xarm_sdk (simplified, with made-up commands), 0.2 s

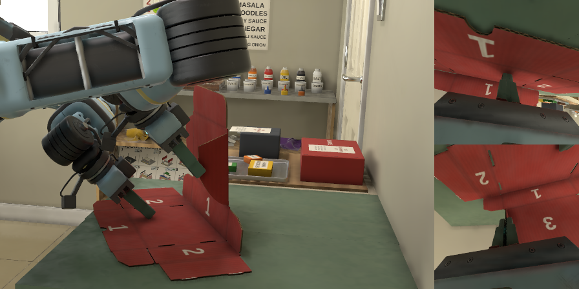R 473 -55 937, 65 0 -76, 0 100 0, 3. L 422 88 818, 72 -1 -70, 0 100 -1, 0. Base. Camera 161 -1016 1192, 33 92 -20, 94 -33 4
right.set_servo_cartesian([472.5, -55.1, 936.9, -180.0, 40.2, -180.0])
right.set_gripper_position(23)
left.set_servo_cartesian([422.0, 87.9, 818.2, -179.4, 45.8, -179.6])
left.set_gripper_position(0)
base.move(0.0, 0.0, 0.0)

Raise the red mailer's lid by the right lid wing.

right.set_servo_cartesian([511.9, -54.9, 945.8, -179.9, 35.6, -179.9])
right.set_gripper_position(134)
left.set_servo_cartesian([422.3, 89.1, 810.4, -179.8, 44.7, -180.0])
left.set_gripper_position(2)
base.move(0.2, -0.1, 0.0)
